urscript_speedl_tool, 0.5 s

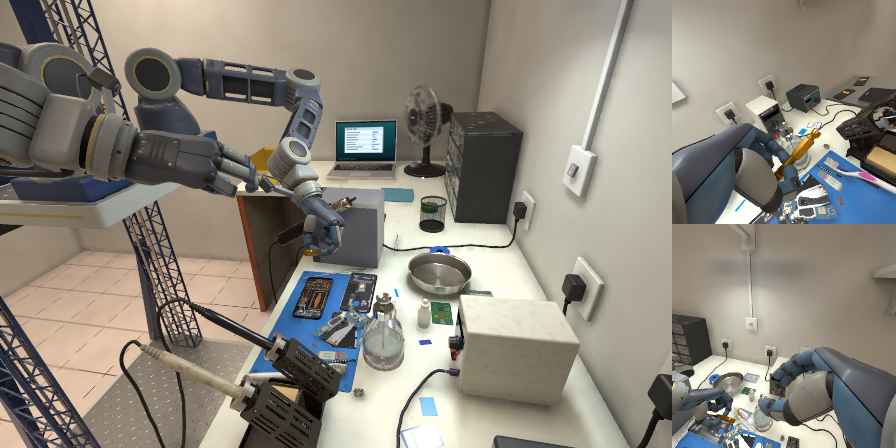R -134 127 386, 33 67 66, 94 -12 -33, 26, tips 13 20 104, 20 59 105, 5 59 105, -9 33 55. L -48 333 527, -16 88 -46, -91 5 41, 1, tips 15 -27 90, 16 -44 91, 6 -37 53, -9 -36 47. Camera 516, -3 45 89, 100 6 0

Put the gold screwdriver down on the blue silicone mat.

speedl(in_tool([-0.023, -0.103, -0.181, 0.00, 0.00, 0.00]), a=5) # right
rq_move(170) # right
set_thumb([0.000, 0.000, 0.000]) # right
set_index([0.000, 0.000, 0.000]) # right
set_middle([0.000, 0.000, 0.000]) # right
set_ring([0.000, 0.000, 0.000]) # right
speedl(in_tool([0.015, 0.079, 0.204, -0.23, -0.66, 0.56]), a=5) # left
rq_move(255) # left
set_thumb([0.000, 0.000, 0.000]) # left
set_index([0.000, 0.000, 0.000]) # left
set_middle([0.000, 0.000, 0.000]) # left
set_ring([0.000, 0.000, 0.000]) # left
